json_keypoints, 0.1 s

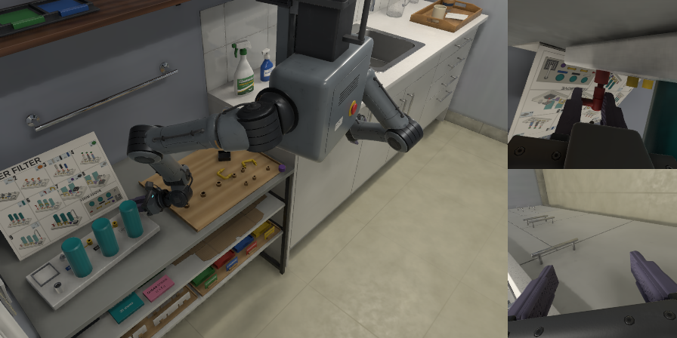R 19 -593 66, -4 -71 -70, -2 70 -71, 94. L 548 321 70, 83 44 -34, -47 88 0, 28. Base. Camera -387 925 1118, 41 -64 -65, -84 -54 0
{"right": {"points": [23.6, -507.2, 149.9, 19.5, -632.7, 106.8, 17.6, -552.9, 25.4]}, "left": {"points": [448.5, 267.6, 111.5, 536.6, 341.8, 70.4, 559.2, 299.8, 70.5]}, "base": [0.0, 0.0, 0.000]}

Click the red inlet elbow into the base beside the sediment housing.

{"right": {"points": [23.5, -507.3, 150.0, 19.4, -632.9, 106.8, 17.5, -553.1, 25.4]}, "left": {"points": [448.5, 267.6, 107.6, 543.2, 329.6, 66.5, 552.6, 312.0, 66.5]}, "base": [0.1, 0.0, 0.000]}
